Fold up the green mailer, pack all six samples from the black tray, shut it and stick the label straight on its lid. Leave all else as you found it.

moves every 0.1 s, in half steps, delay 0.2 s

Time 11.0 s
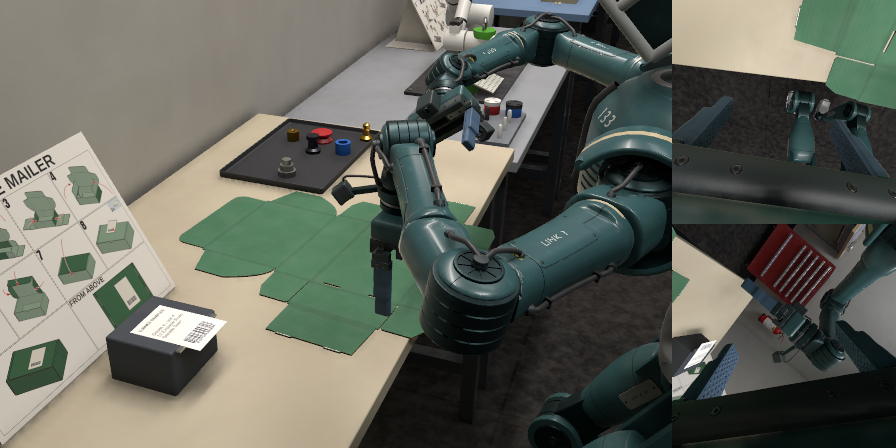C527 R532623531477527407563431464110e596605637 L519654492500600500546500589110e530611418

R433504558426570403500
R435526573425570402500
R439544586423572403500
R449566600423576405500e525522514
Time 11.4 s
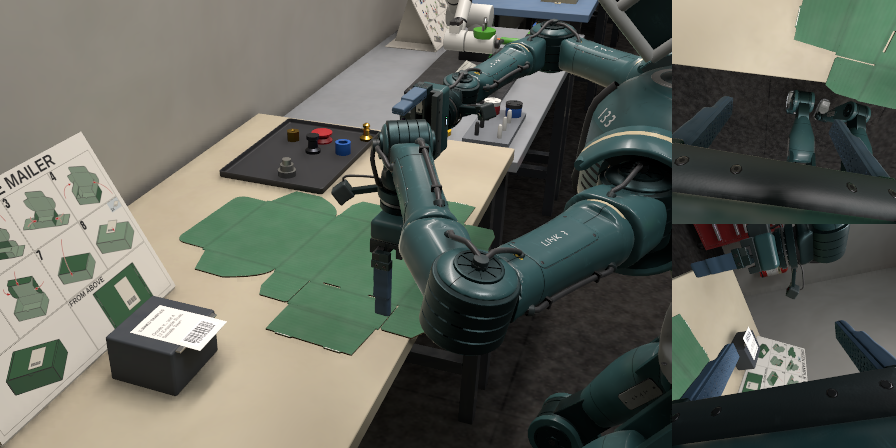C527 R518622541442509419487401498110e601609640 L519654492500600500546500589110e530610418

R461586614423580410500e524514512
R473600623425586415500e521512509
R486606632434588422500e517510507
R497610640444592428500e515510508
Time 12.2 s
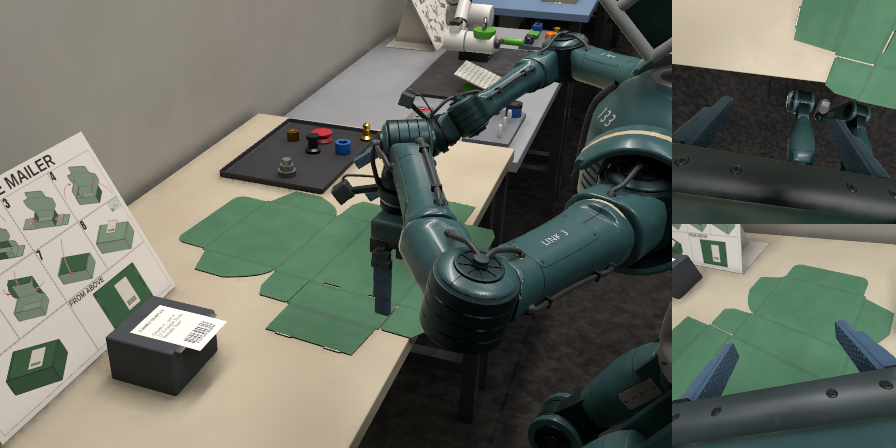C527 R509660593418557498494494600110e609616644 L519654492500600500546500589110e530610418

R510524599494546454500e479500491
R510508578491534457500e476498488
R514502561488524461500e476496488
R517498541485518463500e476494488
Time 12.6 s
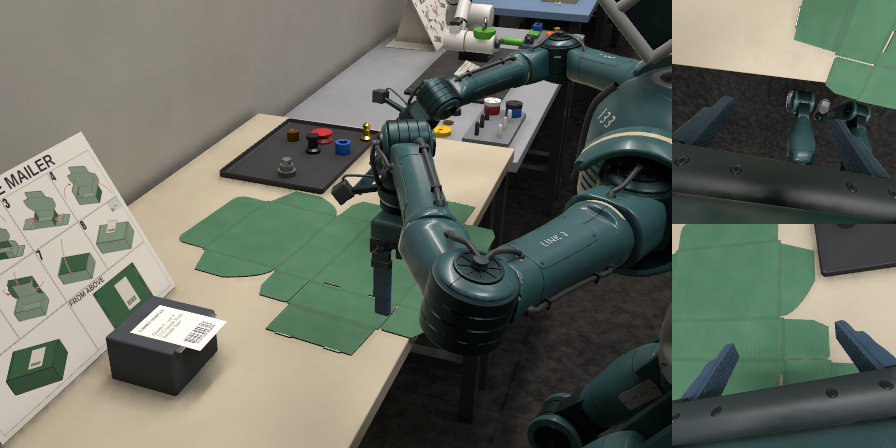C527 R512668617447582521533497595110e606616643 L519654492500600500546500589110e530611418

R519492526482514466500e478496489
R517488516480510470500e484496491
R517488507477506474500
R515488499477504478500
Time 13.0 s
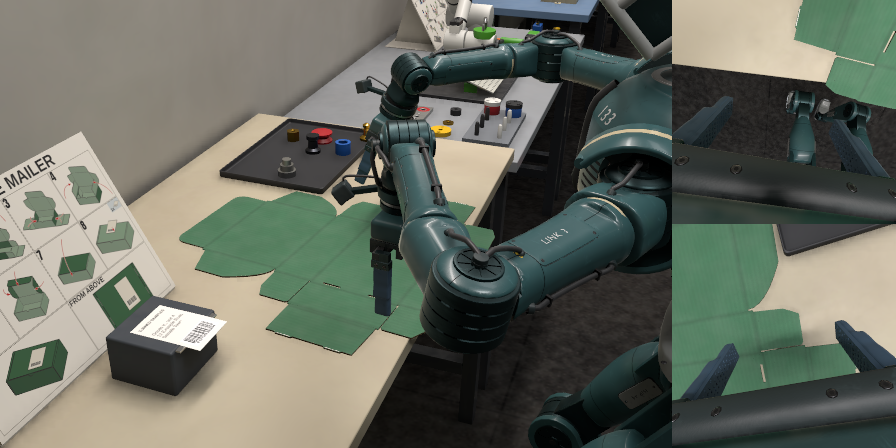C527 R516667625474595515544498590110e602615641 L519654492500600500546500589110e530610418

R513486495479502482500
R512484493483500484500
R511486494484498488500
R509490495487498493500
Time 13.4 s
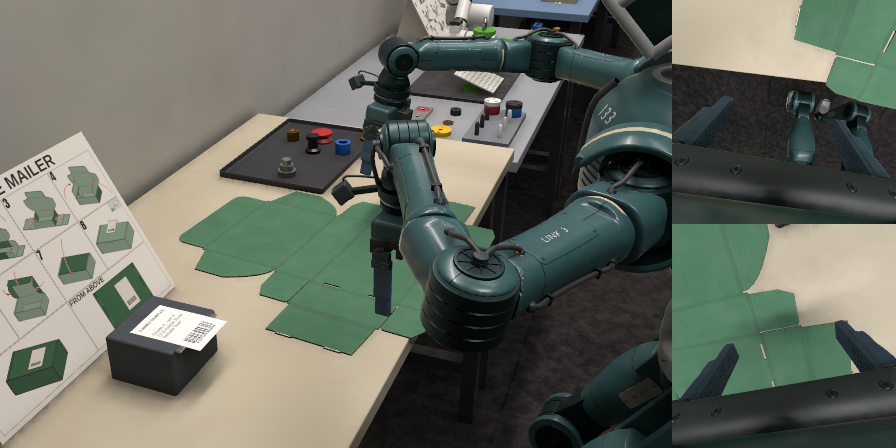C527 R520664624490600498546506589110e599614639 L519654492500600500546500589110e530610418

R504492495491500496500
R504496498495500496500
hold
hold
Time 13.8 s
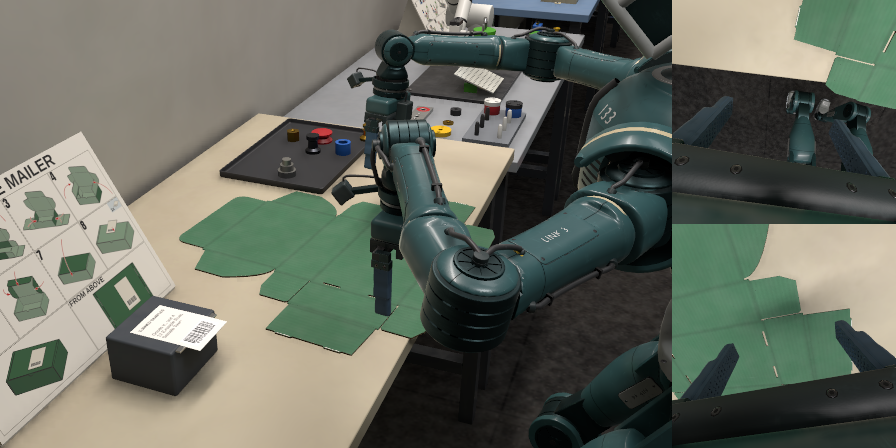C527 R521662623494599491546510588110e598614638 L519654492500600500546500589110e530610418

R496510502500500500487 L463516538502500499487
R491520505500500500474 L426532578504500498474
R488526507 L408540596505500497500
R488524507500500500473 L408540596505500497472
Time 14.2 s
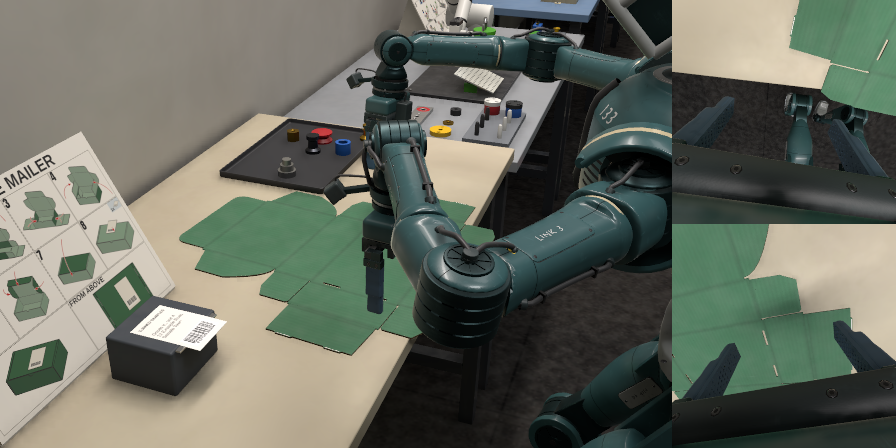C527 R521663623495599491546510588102e598614638 L514656497500600501546499589103e528610420

R489522506 L409540593506500499500e454516592
R488524504500500500478 L409540593506500499477e460512596
R488524504 L409540593506500499500e466512602
R491524505500500500482 L407538594506500499482
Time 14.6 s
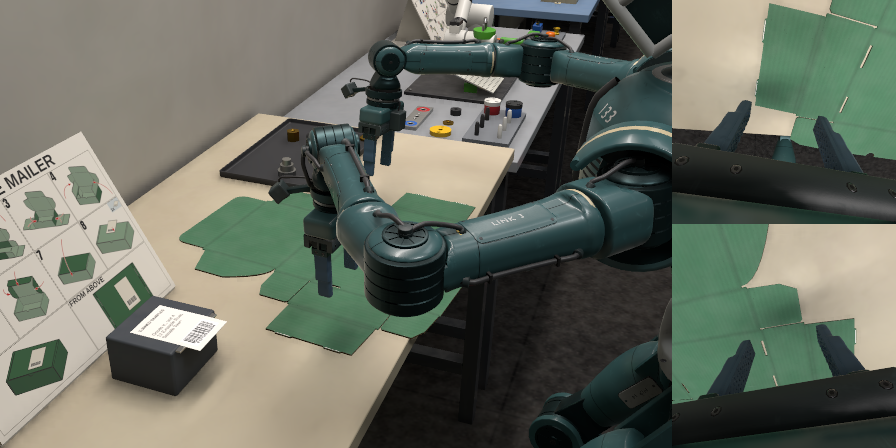C527 R518668625495599491546510588066e596616637 L495664516503600505546495589067e516614440

R489522506 L409536593506500499500
R491522505 L415536588
R495514503 L444526557503500501500
L478510523
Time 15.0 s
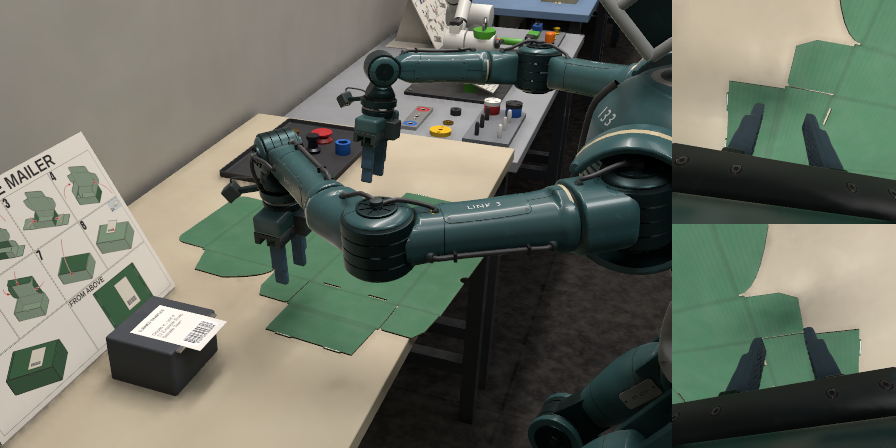C527 R516674626496599491546510588044e593619635 L474674538506599508546490588044e510618469

R500498500500502500500
hold
R498506501 L498504501
R499542507 L493540508
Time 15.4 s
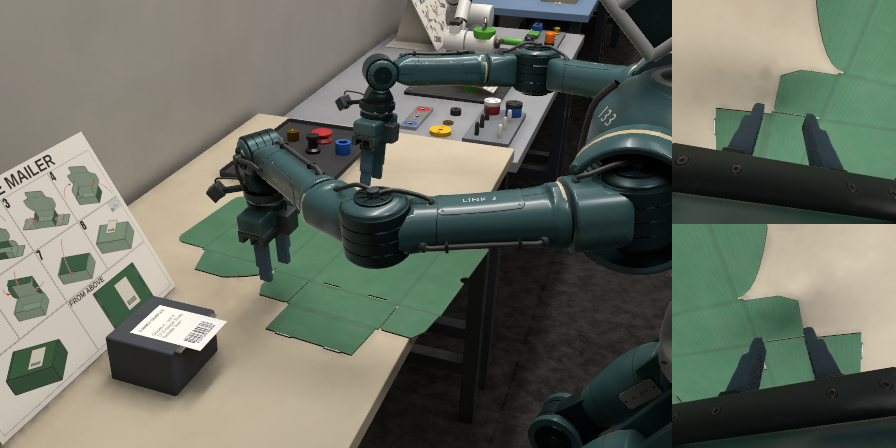C527 R516675626496599491546510588044e593619634 L471675540505599509546490588044e510619473

R500582513e499528494 L491580516
R499582512e498528492 L494580514500498500500
R500548504 L497546506
R500520500 L499518498
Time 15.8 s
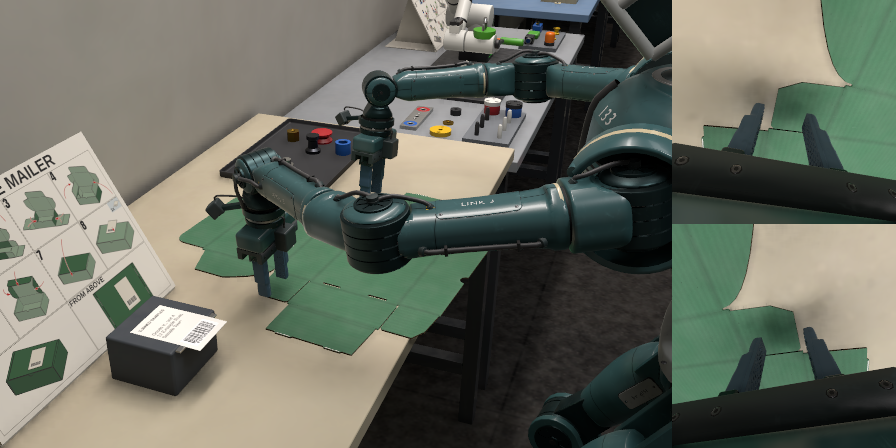C527 R516686628496599491546510588044e593623634 L470686543505599509546490588044e510623476

L499516498
hold
hold
R495506491 L504512507
R492508484 L508508516
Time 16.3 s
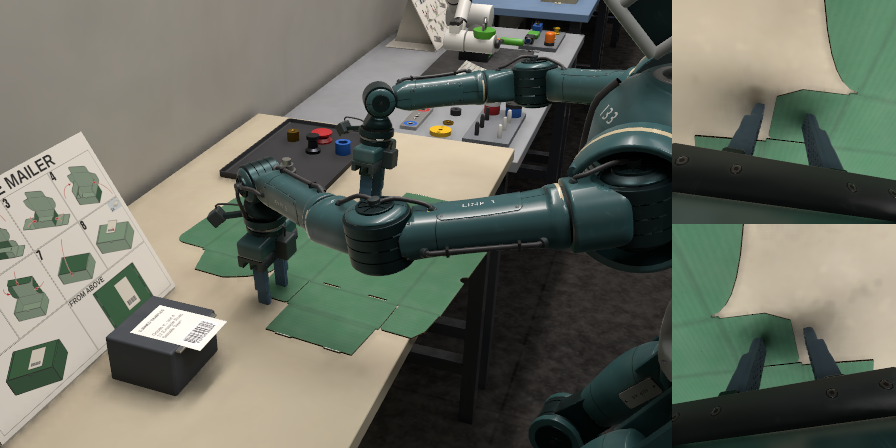C527 R516689628495599491546510588044e592625633 L470687543504600509546490589044e511625478

R488506477 L512506523
R487506475496498502500 L514506527
R492502484 L509502518
R494498489 L507496514
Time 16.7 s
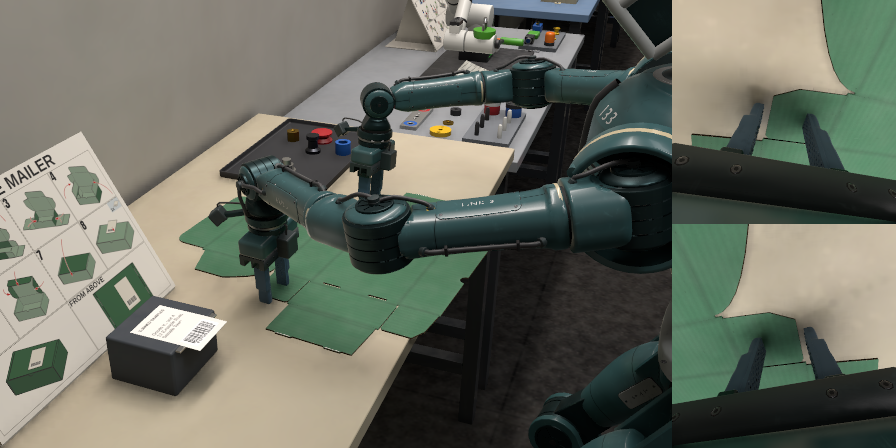C527 R514689625496600492546509588045e591625632 L471688545504600507545492589045e511625480

R494488489502500499500 L507488514500502500500
R494478489509500495500 L509478513493502504500
R494474485516498492500 L510474515484502508500
R492476481521498489500 L511474517479502511500
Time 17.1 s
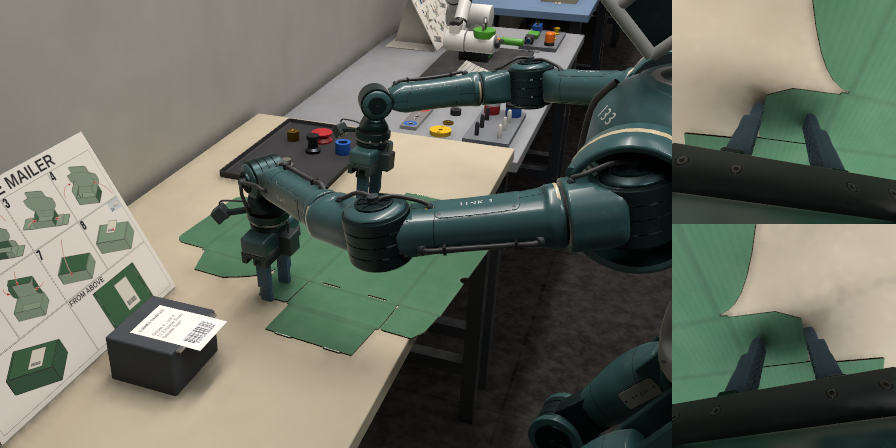C527 R514688625498600494547506588045e590624631 L471686546503600505545494589046e511623481

R491476478525498487500 L511474521475502513500
R489476474526500486500 L512474523474502514500e511474560
R487478471526500486500 L514478526474502514500e516476564
R487484471525498487500 L514482526475502513500e519484562
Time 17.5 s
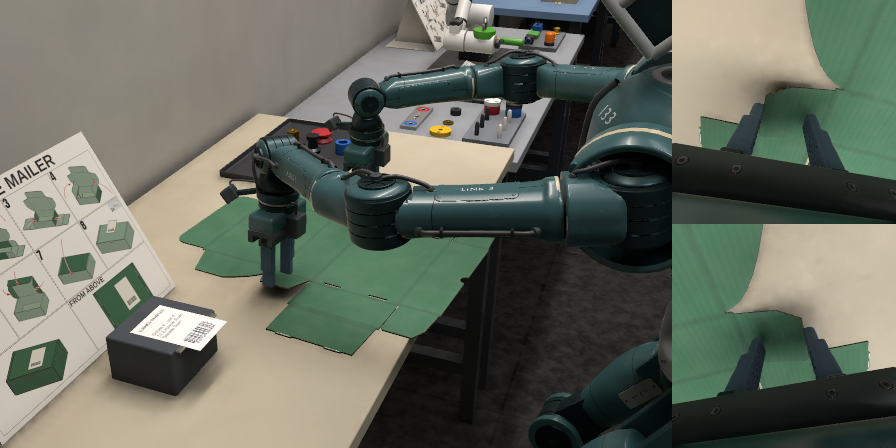C527 R514683624506599510546489588046e585620627 L472682547495599489545512588046e512620488

R490492476514498492500 L511492521486502508500e514492535
L508500516
hold
hold
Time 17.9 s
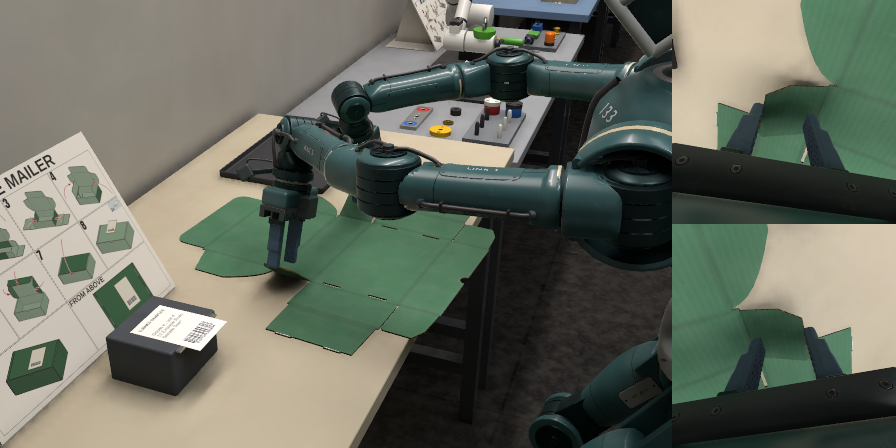C527 R512678621515595529544468584046e577617619 L473677550485595471543532584046e515616499

hold
R504504507480498509500 L496504493519502490500
R512504523464498517500 L489504474535502481500
R518518534454500524500 L484518465546500476500
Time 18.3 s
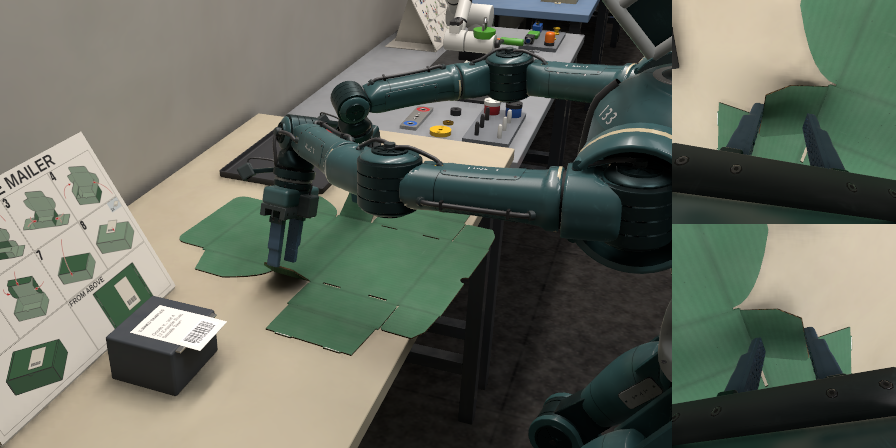C527 R512678621515595529544467584046e577617618 L473677550485594471543533584046e515616500

R516532530451500526500 L484530470549498474500
R509538520454500524500e559534543 L491538482546500476500
R502534508461502521500 L494536494541500478500
R494518494472502515500 L505520509528500485500
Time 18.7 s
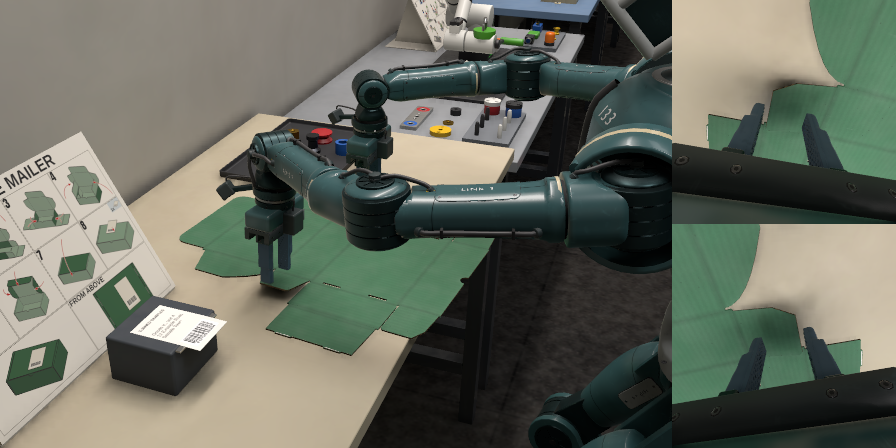C527 R515682626500600500546500589044e589622631 L471680544500600500546500589044e510620481

R491504482482500509500 L510502519518500491500
R485482472489498506500 L515480528511500494500
R485464467495500503500 L516466530505500497500
R482454462495500503500 L519454535505500497500
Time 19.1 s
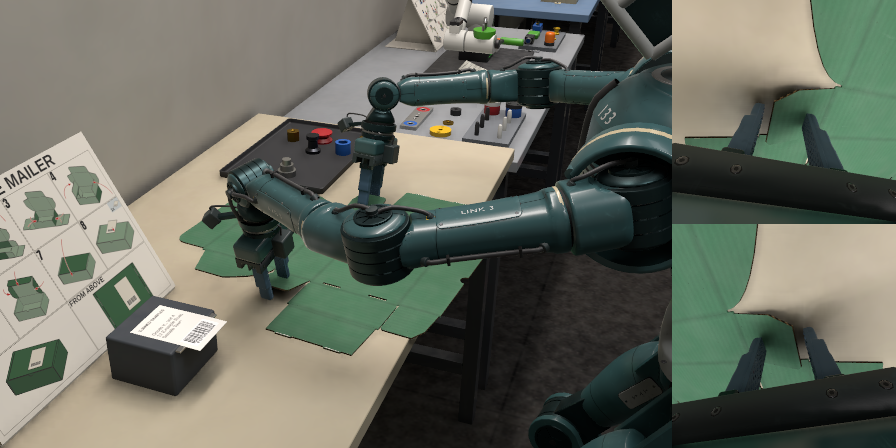C527 R514686625488597477545526586044e595626634 L471685546512597523545474586044e511626475

R478456455495498503500 L525456543505500497500e498478517
R476464451493500504500 L525464548505500497500
R475470448491500505500 L527472551507500496500
R475480452488500507500 L525480548512500493500
